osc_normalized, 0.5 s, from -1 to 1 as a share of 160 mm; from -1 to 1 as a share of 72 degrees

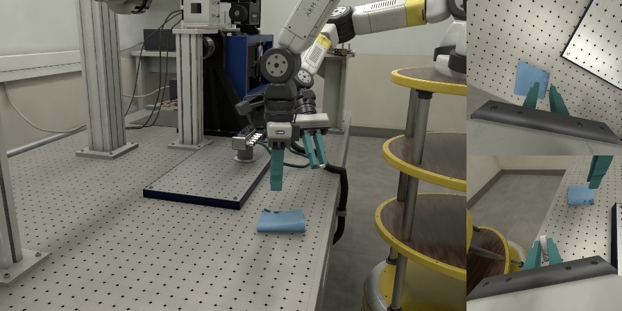R 464 216 47, -35 60 -72, 87 50 0, 17. L 535 441 62, 0 0 -100, 25 -97 0, 25. Camera 371 1317 395, 28 -92 -29, -96 -29 1

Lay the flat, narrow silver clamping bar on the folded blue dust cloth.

[0.002, -0.004, 0.000, 0.000, 0.000, -0.001, 1.00, -0.001, -0.010, -0.001, 0.000, 0.000, -0.001, 0.54]
